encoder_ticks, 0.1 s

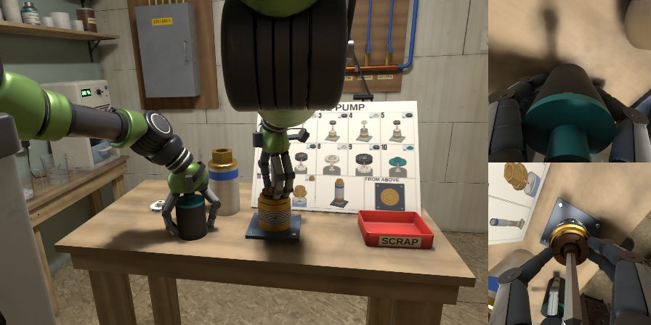R joints -2 2 84 23 -53 142, 533 -172 902, 0 0 -100, -85 -52 0, 50, tips 0 -33 146, 12 34 147, -12 34 147. L joints -21 8 63 38 -48 114, 485 14 823, 0 0 -100, 40 -92 0, 65, tips 0 41 145, 12 -42 147, -12 -41 147. Torso joints 816. Base. Camera -172 -237 1177, 94 18 -29, 17 -98 -4
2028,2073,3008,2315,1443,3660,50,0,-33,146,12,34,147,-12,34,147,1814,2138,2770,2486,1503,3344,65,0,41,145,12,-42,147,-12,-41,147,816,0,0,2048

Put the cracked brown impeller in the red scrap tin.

2028,2075,3006,2316,1445,3659,36,0,-29,144,12,29,146,-12,29,146,1815,2112,2870,2453,1445,3397,76,0,47,145,12,-46,147,-12,-46,147,816,0,0,2048
